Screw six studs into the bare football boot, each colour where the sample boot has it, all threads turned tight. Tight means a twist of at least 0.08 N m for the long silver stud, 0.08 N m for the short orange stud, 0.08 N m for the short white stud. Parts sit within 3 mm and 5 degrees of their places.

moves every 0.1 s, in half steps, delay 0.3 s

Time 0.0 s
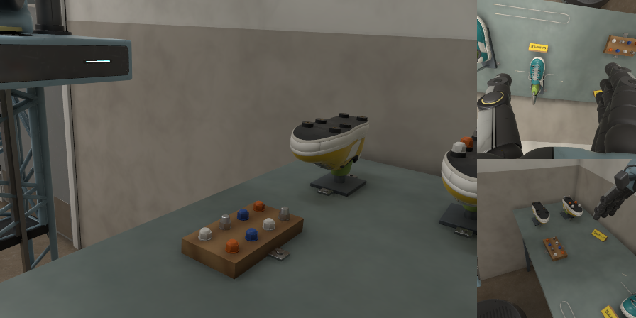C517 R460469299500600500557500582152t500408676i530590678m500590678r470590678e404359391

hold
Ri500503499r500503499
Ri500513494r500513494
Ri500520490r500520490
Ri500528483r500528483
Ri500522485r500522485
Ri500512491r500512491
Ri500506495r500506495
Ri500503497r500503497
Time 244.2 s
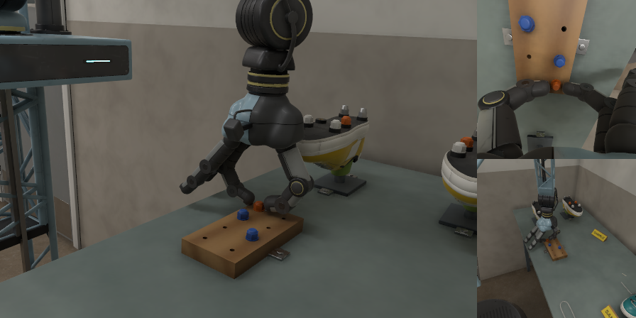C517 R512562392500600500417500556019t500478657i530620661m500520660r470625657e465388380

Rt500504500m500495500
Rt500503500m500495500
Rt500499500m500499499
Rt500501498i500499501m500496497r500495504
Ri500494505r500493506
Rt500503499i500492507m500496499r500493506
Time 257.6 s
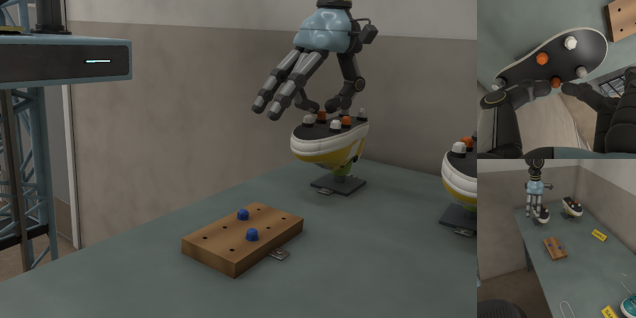C517 R541530429500600500412500453015t500480658i530617663m500518660r470617663e463382464

R500498500502402499500r500503497
R500498500500402500500r500505496
R500500500500402500500
R500502500500402500500
R500502500500402500500
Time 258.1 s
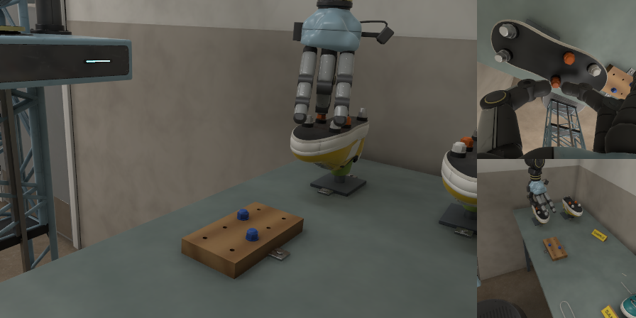C517 R541530429500600500484500401015t500479658i530624657m500518660r470621660e463378451

R500504500500404500500
R500504500500402500500
R500504500500400500500e503500462
R500502500500406500500
R500502500500442500500
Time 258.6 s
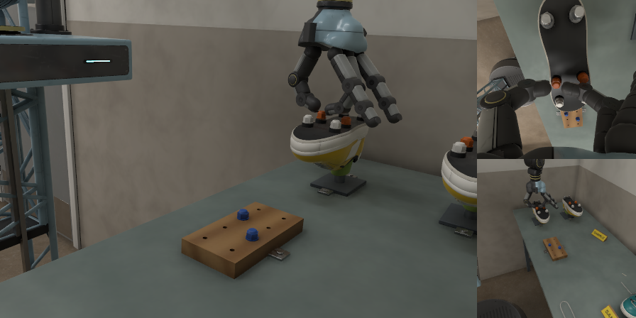C517 R541531430500600499569500427015t500479658i530624657m500518660r470623658e464376440

R500500500500480500500
R500500500
hold
hold
R499500498503500500500
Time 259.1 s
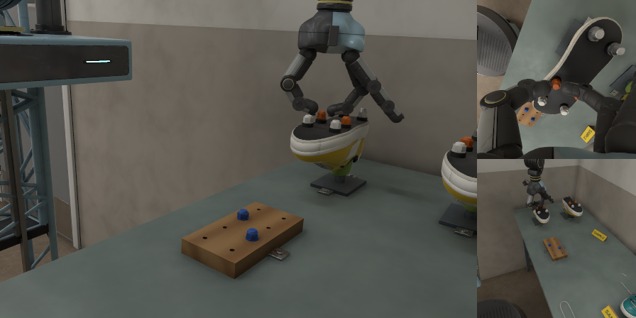C517 R541531430500600499599500483015t500479658i530624657m500518660r470623658e464376433

Rt500504500m500496500r500501499
R500500500500502500500t500505500m500495500
R500500503500508500500t500505500m500495500
R498500501500520500500t500501500m500495500r500502498
R499500498500544500500t500500499m500497498r500502498
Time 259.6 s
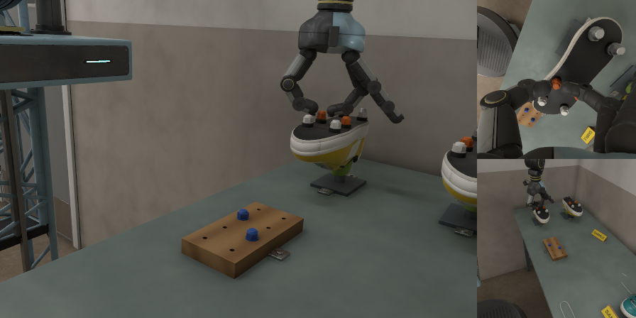C517 R541532429500600500599500483014t500480658i530624657m500517660r470623658e464376432

R499502498500574500500t500502498i500495504m500495496r500499500
R500502500500596500500i500493506r500497503
R499500498500604500500t500503498i500492506m500494497r500496503
R499500498500604500500i500492506m500493497r500496503
R499500498500602500500t500504498i500492506r500494504
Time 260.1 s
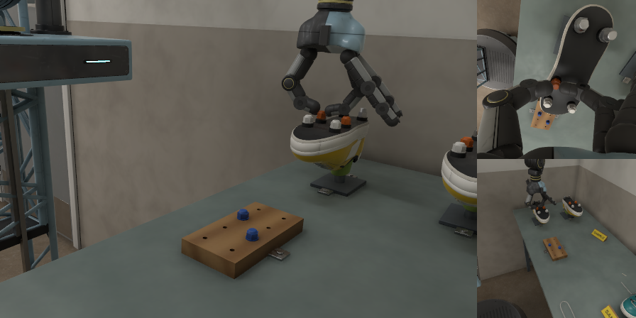C517 R541531429500600500588500452008t500482658i530623658m500514660r470621660e464376436

R497500500500602500500i500492505m500493497r500492506e501510556
R497500500498602501500i500492505r500492505
R498502501498602501500i500492505r500492505
R497502500500600500500i500492505
R497502500500598500500i500492505r500493504
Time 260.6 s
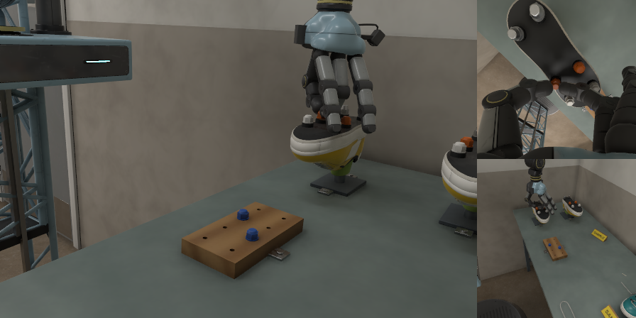C517 R541531429500600500510500401008t500482658i530611667m500514660r470613667e464378448

R498502501500598500500i500492504r500494503
R498502501500598500500
R500502500500598500500t500505498i500496502r500496502
R500502500501598502500r500496502
R500502500500598500500
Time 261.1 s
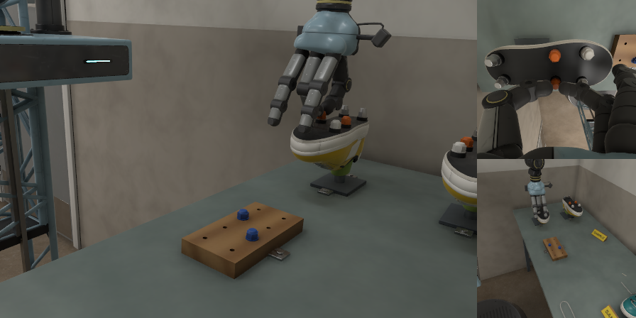C517 R541531429500600500426500433008t500482658i530599674m500513660r470602673e464381461

R500502500498598501500
R500502500498582501500
R500502500500544500500i500499500r500498500
hold
R499502498501500502500
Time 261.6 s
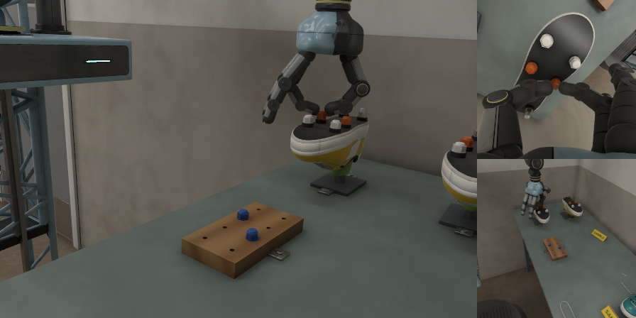C517 R541531430500600500403500526008t500482658i530595676m500514660r470597676e464388476

hold
hold
R499500498t500503498m500496498
R499498498500496500500t500501500m500499500
R499496498500486500500t500499500m500501500
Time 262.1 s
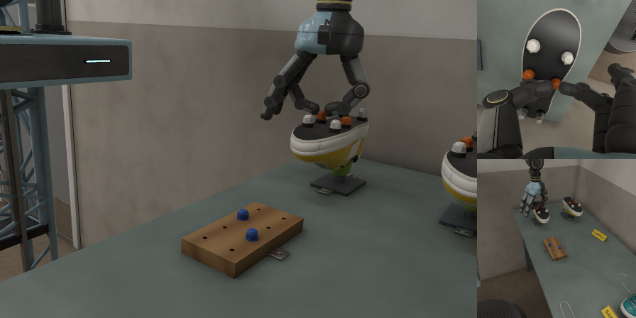C517 R541531430500600500407500538008t500483658i530594676m500514660r470594676e465389477

R499496498500470500500
R500496500500442500500t500498500m500502500
R500496500500418500500t500497500i500509496m500504500r500509496e494478464
R499496498500404500500i500511494r500511495
R499498498500400500500t500499500i500518490r500516491
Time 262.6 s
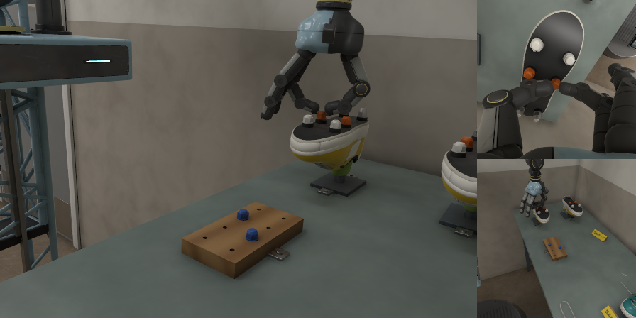C517 R541531430500600500404500527009t500482658i530594676m500514660r470595676e464387475

R502498499502400499500i500516490r500516490
R502498499500400500500i500515490r500515490
R500498500500400500500i500511491r500512491
R500500500500398500500i500508493r500508493
R502500499502398499500
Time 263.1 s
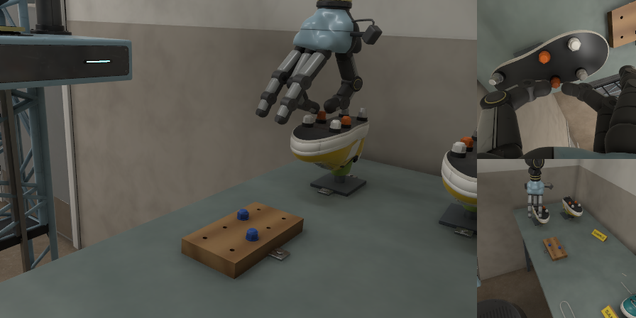C517 R541530429500600500417500445015t500480658i530612667m500518660r470611667e463382463

R502500499502400499500
R500500500500400500500i500502499r500502499
R500500500500400500500
R500502500500400500500
R500504500500400500500e501496463
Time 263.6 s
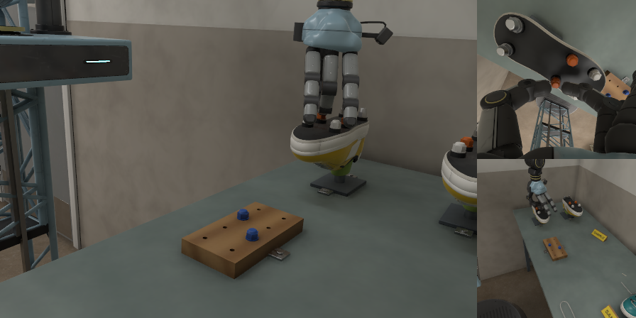C517 R541530429500600500496500400015t500480658i530624658m500518660r470623658e463378450

R500504500500400500500
R500504500500400500500
R500502500500410500500
R500502500502446499500
hold
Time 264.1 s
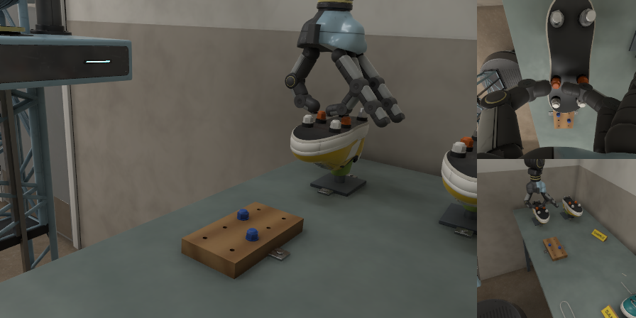C517 R541531430500600499579500438015t500480658i530625657m500518660r470625657e464376439

R499500498501498502500
hold
hold
R500500500500502500500t500502500m500498500
R500500500499506498500t500505500m500495500
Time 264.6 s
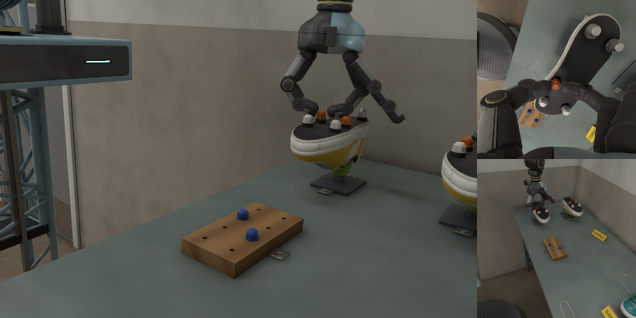C517 R541532429500600500597500477015t500480658i530625657m500518660r470625657e464376433

R500500500500514500500t500505500m500495500
R500498500500528500500t500505500m500495500
R500500500500558500500t500500499m500498499
R500500500500586500500t500501498i500498502m500496497r500498502
R500502500500600500500t500502498i500494505m500495497r500495505
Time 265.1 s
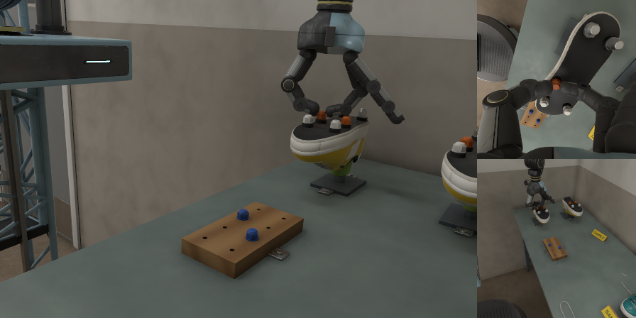C517 R541532430500600500596500473009t500483658i530625657m500515661r470625657e464376434

R499502498500602500500t500503498i500493506m500494497r500493506
R499500498500600500500t500504498i500492506r500492506
R499500498500600500500i500492506m500493497r500492506e500508551
R497500500500602500500t500505498i500492506r500492506
R497502500500600500500i500492505r500492505
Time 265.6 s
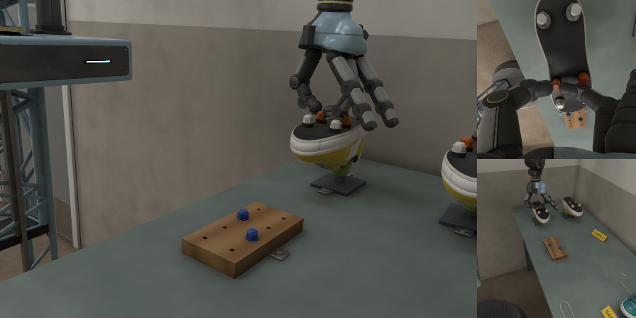C517 R541532429500600500543500410008t500482658i530619662m500514660r470619662e464377445

R497502500500600500500i500492505r500492505
R497502500498600501500i500492505r500492505
R497502500498600501500i500492505r500492505
R497502500500600500500i500492504r500493504
R497502500500600500500
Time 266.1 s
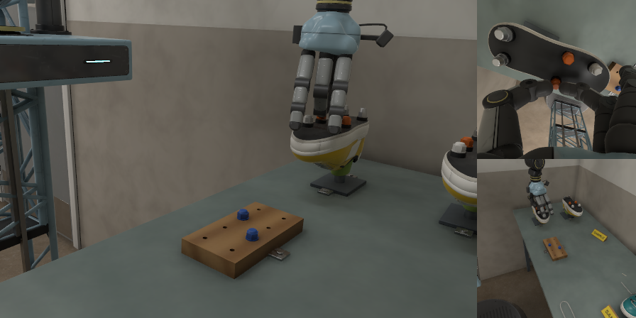C517 R541531429501600500460501408008t500482658i530608670m500514660r470608670e464379455

R498502501501598502500
R498502501501596502500i500496502r500498501
R500502500500596500500e503530559
R500502500498590501500
R499502498498556501500
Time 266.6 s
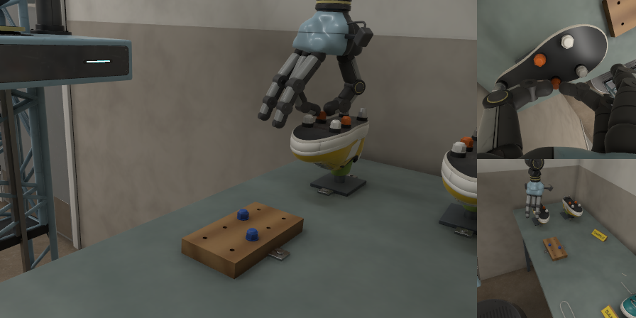C517 R541531430500600500403500477008t500482658i530598675m500514660r470599675e464384468

R499502498500520500500
hold
hold
R499500498t500502499m500496498
R499498498500494500500t500500501m500499500
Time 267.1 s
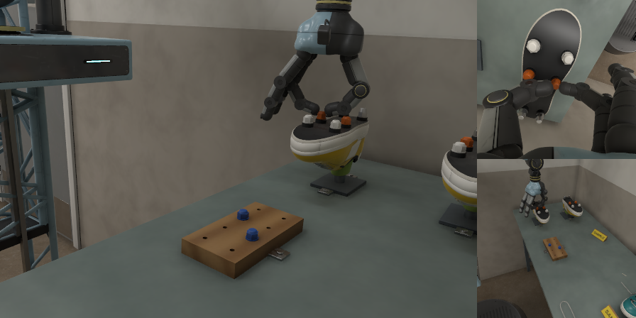C517 R541531430500600500407500538008t500482658i530595677m500514660r470598675e464389478

R499496498500484500500t500499500m500501500
R499496498500470500500
R499496498500442500500t500498500i500506497m500503500r500505497
R500496500500416500500t500497500i500517491m500504500r500515491
R502496499500404500500i500519489r500519487
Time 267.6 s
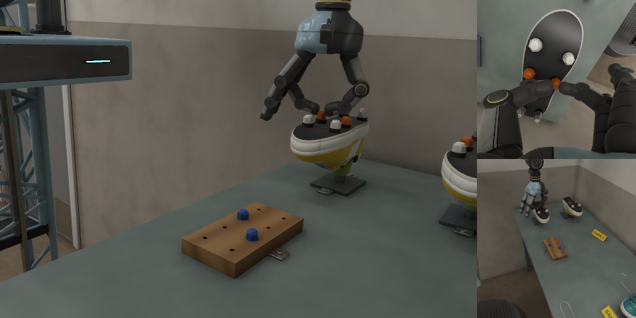C517 R541531430500600500404500527009t500482659i530595677m500514660r470598675e464388476

R499498498500402500500t500499499i500516490r500516489
R500498500500402500500i500512491r500513490
R500498500500402500500i500511491
R502498499500402500500r500505496
R500500500500404500500
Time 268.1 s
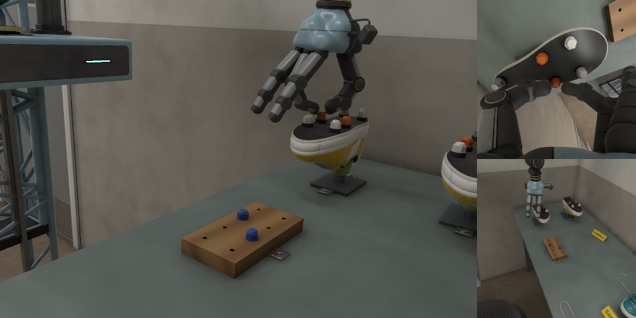C517 R541530429500600500412500453015t500480658i530615665m500518660r470617663e463383466

R500500500500402500500i500502498
R500500500500400500500r500501499
R502500499500400500500i500501499
R502500499500400500500
R500500500500402500500e500494462
